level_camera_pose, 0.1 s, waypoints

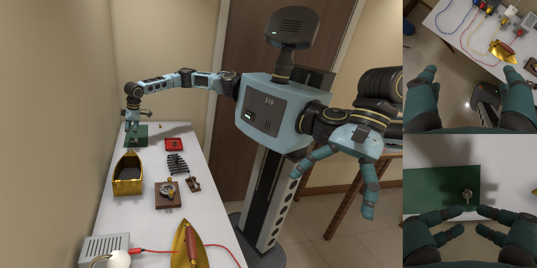R -298 516 935, -9 100 -2, 17 -1 -99, 18, tips 18 -17 109, 19 17 109, -19 17 109, -19 -17 109. L 278 265 318, -32 90 -30, -74 -3 68, 112, tips 19 66 131, 19 -66 131, -19 -66 131, -19 66 131. Base. Camera 583, 4 46 89, 100 -10 0
R426629484491600498517499401018t500500500i500500500m500500500r500500500 L570566329468590470426497568112t500500500i500500500m500500500r500500500 B500500500

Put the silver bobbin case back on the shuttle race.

R425632485491600498521500402018m500501500 L570566329468590470426496568112
